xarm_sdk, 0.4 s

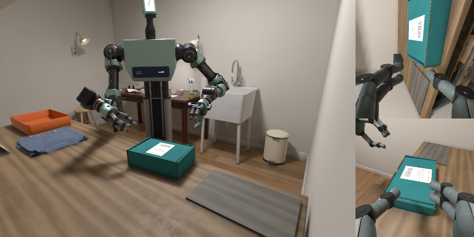R 556 -36 963, 24 83 -50, 97 -22 9, 49, tips 0 -34 146, 12 33 147, -12 33 147. L 492 250 951, 81 -39 -44, -39 20 -90, 40, tips 0 29 146, 12 -27 147, -12 -28 147. Base. Camera 1339 192 1230, -96 -2 -29, -2 100 -2
right.set_servo_cartesian([556.5, -35.8, 963.2, 169.4, -59.6, 86.4])
right.set_gripper_position(333)
right.move_thumb(0.0, -33.8, 145.7)
right.move_index(11.5, 32.7, 146.8)
right.move_middle(-11.5, 32.8, 146.8)
left.set_servo_cartesian([492.3, 250.3, 950.5, -116.2, 0.2, -116.2])
left.set_gripper_position(266)
left.move_thumb(0.0, 29.2, 145.7)
left.move_index(11.5, -27.2, 146.8)
left.move_middle(-11.5, -27.6, 146.8)
base.move(0.0, 0.0, 0.0)

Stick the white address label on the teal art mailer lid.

right.set_servo_cartesian([556.9, -35.8, 963.3, 169.4, -59.6, 86.4])
right.set_gripper_position(332)
right.move_thumb(0.0, -33.8, 145.6)
right.move_index(11.5, 32.5, 146.7)
right.move_middle(-11.5, 32.6, 146.7)
left.set_servo_cartesian([493.8, 259.3, 961.4, -116.1, 0.2, -116.1])
left.set_gripper_position(339)
left.move_thumb(0.0, 34.4, 145.5)
left.move_index(11.5, -32.6, 146.2)
left.move_middle(-11.5, -33.4, 146.7)
base.move(0.1, 0.2, 0.0)
